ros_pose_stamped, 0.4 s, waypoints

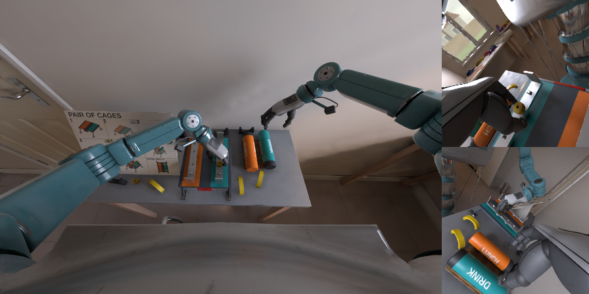R 507 -222 992, 0 0 -100, -1 100 0, 64, tips 15 7 124, 24 86 125, 7 86 125. L 387 12 898, 0 0 -100, 40 92 0, 18, tips 15 -25 124, 14 -73 126, 6 -44 74. Base. Head 0 57. Camera 109 -1 1448, 54 0 -84, 0 -100 0
right_pose: {position: {x: 0.5074, y: -0.2220, z: 0.9925}, orientation: {x: 0.004, y: -1.000, z: 0.002, w: 0.000}}
right_gripper: {position: 0.0636}
right_thumb: {thumb_x: 0.0148, thumb_y: 0.0074, thumb_z: 0.1244}
right_index: {index_x: 0.0239, index_y: 0.0860, index_z: 0.1252}
right_middle: {middle_x: 0.0067, middle_y: 0.0859, middle_z: 0.1252}
left_pose: {position: {x: 0.3872, y: 0.0120, z: 0.8980}, orientation: {x: 0.203, y: 0.979, z: -0.001, w: 0.003}}
left_gripper: {position: 0.0184}
left_thumb: {thumb_x: 0.0146, thumb_y: -0.0248, thumb_z: 0.1241}
left_index: {index_x: 0.0142, index_y: -0.0728, index_z: 0.1259}
left_middle: {middle_x: 0.0059, middle_y: -0.0436, middle_z: 0.0745}
base: {forward: 0.0000, left: 0.0000, turn_left: 0.000}
head: {pan: 0.002, tilt: 1.000}

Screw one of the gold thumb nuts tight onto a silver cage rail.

right_pose: {position: {x: 0.5069, y: -0.2212, z: 0.9930}, orientation: {x: 0.004, y: -1.000, z: 0.002, w: 0.000}}
right_gripper: {position: 0.0633}
right_thumb: {thumb_x: 0.0148, thumb_y: 0.0075, thumb_z: 0.1244}
right_index: {index_x: 0.0239, index_y: 0.0858, index_z: 0.1252}
right_middle: {middle_x: 0.0067, middle_y: 0.0858, middle_z: 0.1252}
left_pose: {position: {x: 0.3613, y: 0.0030, z: 0.8974}, orientation: {x: 0.205, y: 0.979, z: 0.000, w: 0.001}}
left_gripper: {position: 0.0147}
left_thumb: {thumb_x: 0.0147, thumb_y: -0.0246, thumb_z: 0.1242}
left_index: {index_x: 0.0157, index_y: -0.0645, index_z: 0.1243}
left_middle: {middle_x: 0.0058, middle_y: -0.0436, middle_z: 0.0746}
base: {forward: -0.0002, left: 0.0001, turn_left: 0.000}
